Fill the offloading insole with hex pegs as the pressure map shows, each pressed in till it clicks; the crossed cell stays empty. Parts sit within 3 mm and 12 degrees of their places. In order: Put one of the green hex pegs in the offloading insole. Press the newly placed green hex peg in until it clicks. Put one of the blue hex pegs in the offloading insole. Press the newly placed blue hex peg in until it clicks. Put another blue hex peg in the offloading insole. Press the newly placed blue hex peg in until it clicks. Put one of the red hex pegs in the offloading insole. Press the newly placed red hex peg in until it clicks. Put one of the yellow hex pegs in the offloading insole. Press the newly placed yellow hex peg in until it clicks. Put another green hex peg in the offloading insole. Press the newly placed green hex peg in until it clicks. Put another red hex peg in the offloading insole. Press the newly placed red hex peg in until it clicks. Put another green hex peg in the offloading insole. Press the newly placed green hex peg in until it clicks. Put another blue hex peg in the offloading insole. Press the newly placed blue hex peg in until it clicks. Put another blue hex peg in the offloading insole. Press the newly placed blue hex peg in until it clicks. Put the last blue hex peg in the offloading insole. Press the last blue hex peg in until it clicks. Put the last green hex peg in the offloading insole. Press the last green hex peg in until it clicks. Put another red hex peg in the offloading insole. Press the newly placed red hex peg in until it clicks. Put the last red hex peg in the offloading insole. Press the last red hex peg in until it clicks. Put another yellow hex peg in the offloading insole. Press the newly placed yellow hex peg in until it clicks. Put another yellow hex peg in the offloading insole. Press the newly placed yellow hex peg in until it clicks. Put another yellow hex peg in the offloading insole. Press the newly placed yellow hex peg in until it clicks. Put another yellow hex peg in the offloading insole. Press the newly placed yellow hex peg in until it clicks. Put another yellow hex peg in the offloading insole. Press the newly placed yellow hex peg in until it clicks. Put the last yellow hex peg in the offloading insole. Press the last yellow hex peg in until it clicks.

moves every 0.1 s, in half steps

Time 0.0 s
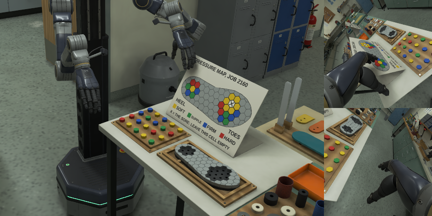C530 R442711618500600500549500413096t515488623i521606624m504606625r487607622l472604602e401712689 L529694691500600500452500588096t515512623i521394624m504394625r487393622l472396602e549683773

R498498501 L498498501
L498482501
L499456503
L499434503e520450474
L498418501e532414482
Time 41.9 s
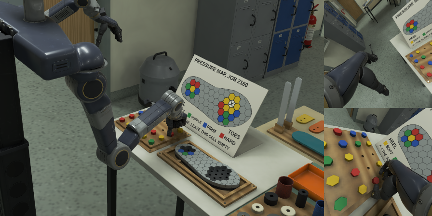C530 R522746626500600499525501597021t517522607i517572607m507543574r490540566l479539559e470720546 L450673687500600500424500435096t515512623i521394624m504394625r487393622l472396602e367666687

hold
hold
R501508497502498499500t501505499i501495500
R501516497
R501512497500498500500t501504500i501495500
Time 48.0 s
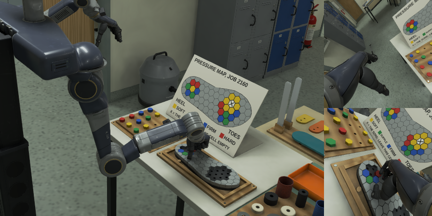C530 R542746588501600501533499595020t517522606i517571606m506544574r490541564l478540558e469720538 L450673687500600500424500435096t515512623i521394624m504394625r487393622l472396602e367666687

R498528494i499501503l501500501
Ri499501503
hold
Ri499501504r500499501l500499501
R498522496t500499503
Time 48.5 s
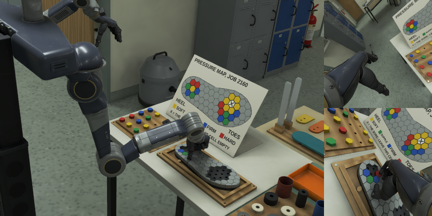C530 R542746588501600501533499595020t516522605i517571606m506544574r490540566l479539560e469720538 L450673687500600500424500435096t515512623i521394624m504394625r487393622l472396602e367666687

R498502496i499502504
R497484497i499502504
R493478503
R482476514t500500499i500500499
R467480529
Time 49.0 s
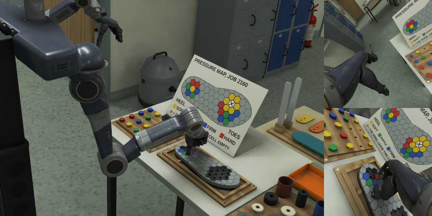C530 R540742590500600500533500594022t516521607i516573609m506544574r490540566l479539560e469720539 L450673687500600500424500435096t515512623i521394624m504394625r487393622l472396602e367666687

R456484540500502500500i500499498
R447492550500504500500
R442498557
R439500561500502500500
R441500560502504499500
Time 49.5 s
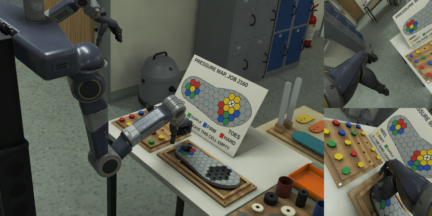C530 R524740606500600500535500594021t516521607i517572608m506544574r490540566l479539560e463722539 L450673687500600500424500435096t515512623i521394624m504394625r487393622l472396602e367666687

R444508554502504499500
R450518547
R461522536500502500500
R472520527
R481516517
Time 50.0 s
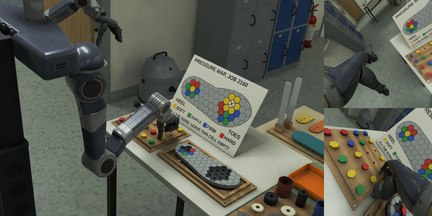C530 R513745617500600500537500593021t516521607i517572608m506544574r490540566l479539560e459722539 L450673687500600500424500435096t515512623i521394624m504394625r487393622l472396602e367666687

R488514507
R494508502
hold
hold
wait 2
R500508496500502500500t501504500i501495500
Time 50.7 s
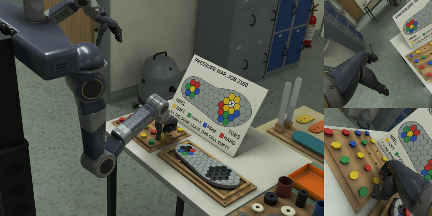C530 R513747618500600500537500593021t516521607i517572608m506544574r490540566l479539560e458722538 L450673687500600500424500435096t515512623i521394624m504394625r487393622l472396602e367666687

R500516496500504500500t501505500
Ri501495500
R499504498t500503500i500495500
R499500498i500495500
Rt500502500i500495500
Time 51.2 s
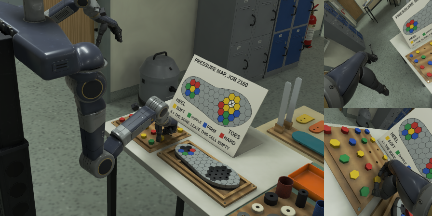C530 R513749618500600500539500592011t517527607i518563608m506544574r490540566l479539560e457723538 L450673687500600500424500435096t515512623i521394624m504394625r487393622l472396602e367666687

Rt501503500i501494500m500500501
Rt501504500i501494500
Rt500501499i500498499
Rt500503498i501496497m500500498r500501498l500501498
Rt500505498i501494497m500500497r500500497
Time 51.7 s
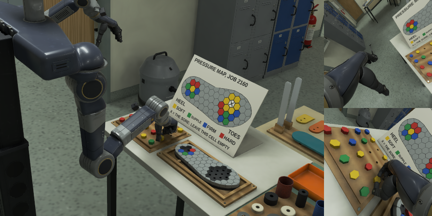C530 R513749618500600500539500592008t518529607i518561609m506544573r490540565l478539559e457723538 L450673687500600500424500435096t515512623i521394624m504394625r487393622l472396602e367666687

Rt500505498i501494497m500500497r500500497l501500497
Rt500505498i501493497m500500497r500500497l501500498
Rt500506497i501492496m500500497l500501498
Ri501491496m500500497r500501498l500501498
hold
Rt500507496i502490495m500500498r500501498l500500498
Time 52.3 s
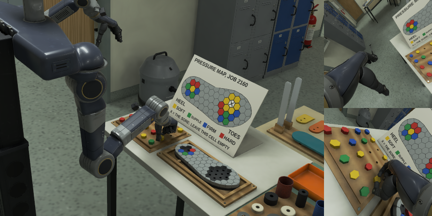C530 R513749618500600500539500592008t518530607i518561609m506544568r490541561l479540555e457723538 L450673687500600500424500435096t515512623i521394624m504394625r487393622l472396602e367666687

hold
Rt500509496i502489495m500501498r500501498l500501498
hold
Rt500510495i502488494m500501498r500501498
hold
R499492498t501511494i503487493m500500498r499501498l500500499
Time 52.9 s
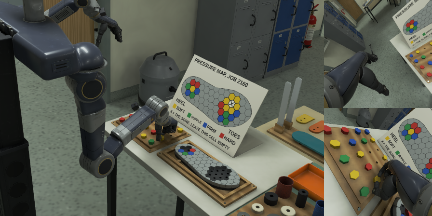C530 R512749618500600500539500592008t517530607i518561609m506545565r490542558l478541553e457723538 L450673687500600500424500435096t515512623i521394624m504394625r487393622l472396602e367666687

R499480498
R499470498
R502464495 L498498496
R512468486
R525478472
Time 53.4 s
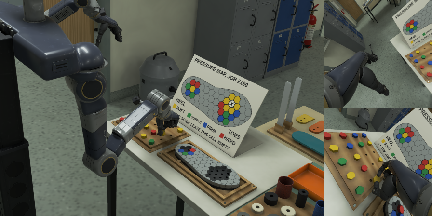C530 R514741616500600500539500592008t518530607i520561609m506545564r489543557l478541552e460722539 L450673687500600500424500435096t515512623i521394624m504394625r487393622l472396602e367666687

R547482452503498501500
R564484436503496501500
R571494427503496501500
R569502426503496501500
R559506438
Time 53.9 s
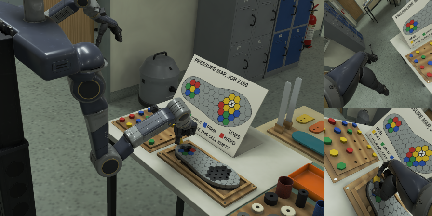C530 R532739598499600502536498593008t518530607i520561609m506545564r489543557l478541552e464722539 L450673687500600500424500435096t515512623i521394624m504394625r487393622l472396602e367666687

R545506453502498499500
R528504469
R515504483
R507502491t501512494i500486492m500500499r500500499l500501499
hold
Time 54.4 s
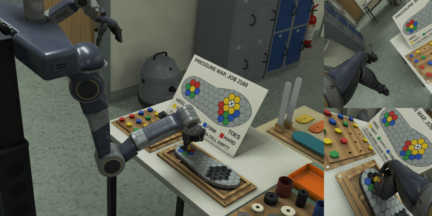C530 R538740592499600503535498594008t518530608i518561609m506545563r490543556l478542551e467721539 L450673687500600500424500435096t515512623i521394624m504394625r487393622l472396602e367666687

hold
hold
R486496513502500504500
R472494527503500507500
R453492544505500513500
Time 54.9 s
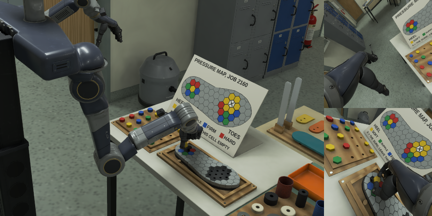C530 R534740597496600504536497593008t518530608i518561609m506545563r490543556l478542551e467721539 L450673687500600500424500435096t515512623i521394624m504394625r487393622l472396602e367666687

R438494559507498517500
R429504569510498518500
R429512569510500518500
R440516558507500517500
R455516543505500513500
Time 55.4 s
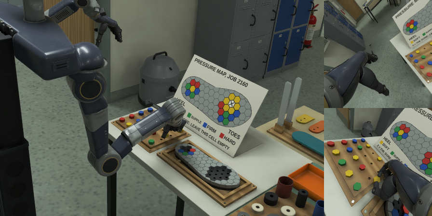C530 R515742615479597511535497594008t519530608i518561609m506545563r490543556l478542551e463722540 L450673687500600500424500435096t515512623i521394624m504394625r487393622l472396602e367666687

R471516525506500508500
R484514513
R492508506
hold
hold
hold
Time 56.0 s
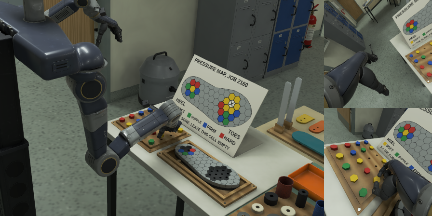C530 R512745618477596513535496594008t519530608i518561609m506545563r490543556l478542551e461722540 L450673687500600500424500435096t515512623i521394624m504394625r487393622l472396602e367666687

R501504497501500502500
R501508497
R501512497
R498512496
R498510496
